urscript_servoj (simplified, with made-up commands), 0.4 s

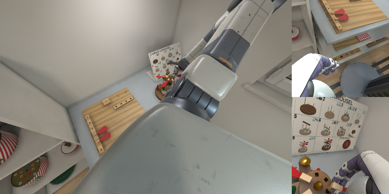R joints 18 118 -85 109 13 -27 143, 206 -700 1006, 4 -1 -100, 34 -94 3, 8, tips 15 34 124, 24 56 126, 6 57 125, -10 43 56, -22 42 51. L joints -57 39 48 133 95 -92 -11, 152 333 1036, -57 -37 -74, -79 49 37, 96, tips 15 12 123, 21 -106 124, 4 -106 125, -13 -107 122, -28 -104 102. Torso joints 849. Base. Head -58 55. Camera 88 -62 1550, 30 -49 -82, -85 -53 0
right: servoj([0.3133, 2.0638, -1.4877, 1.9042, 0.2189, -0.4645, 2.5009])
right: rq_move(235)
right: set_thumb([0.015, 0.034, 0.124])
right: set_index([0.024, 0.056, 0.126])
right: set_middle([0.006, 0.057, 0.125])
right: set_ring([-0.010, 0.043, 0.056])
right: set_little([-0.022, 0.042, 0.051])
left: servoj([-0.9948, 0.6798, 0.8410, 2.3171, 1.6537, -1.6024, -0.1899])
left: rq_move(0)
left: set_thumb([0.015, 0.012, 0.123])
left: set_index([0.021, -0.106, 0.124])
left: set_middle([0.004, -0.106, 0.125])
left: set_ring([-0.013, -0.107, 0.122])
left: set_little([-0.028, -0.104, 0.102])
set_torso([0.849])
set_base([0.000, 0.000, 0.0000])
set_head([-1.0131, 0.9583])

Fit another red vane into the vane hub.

right: servoj([0.4012, 2.0433, -1.5692, 1.9173, 0.1142, -0.5230, 2.5647])
right: rq_move(255)
right: set_thumb([0.016, 0.045, 0.121])
right: set_index([0.022, 0.049, 0.124])
right: set_middle([0.006, 0.053, 0.123])
left: servoj([-0.9940, 0.6813, 0.8399, 2.3165, 1.6535, -1.6021, -0.1890])
set_head([-1.0114, 0.9584])
